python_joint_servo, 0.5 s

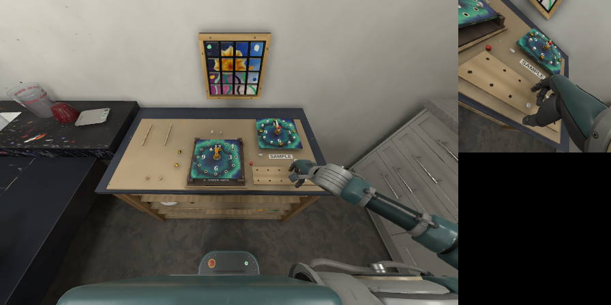R joints -1 74 -28 123 29 -51 56, 426 -290 856, 0 0 -100, 100 -1 0, 45, tips 15 9 127, 22 87 128, 6 51 109, -10 40 66, -21 39 59. Torso joints 744. Base. Head 0 54. Camera 125 -5 1456, 59 0 -81, 0 -100 0
arm.servo_j([-0.021, 1.288, -0.489, 2.147, 0.500, -0.886, 0.976])
arm.gripper.move(0.045)
arm.move_thumb(0.015, 0.009, 0.127)
arm.move_index(0.022, 0.087, 0.128)
arm.move_middle(0.006, 0.051, 0.109)
arm.move_ring(-0.010, 0.040, 0.066)
arm.move_little(-0.021, 0.039, 0.059)
torso.move(0.744)
base.move(0.000, 0.000, 0.000)
head.move(-0.001, 0.941)

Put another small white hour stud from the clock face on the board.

arm.gripper.move(0.072)
arm.move_thumb(0.015, -0.012, 0.123)
arm.move_index(0.015, 0.106, 0.124)
arm.move_middle(0.006, 0.044, 0.074)
arm.move_ring(-0.010, 0.041, 0.065)
arm.move_little(-0.021, 0.039, 0.060)
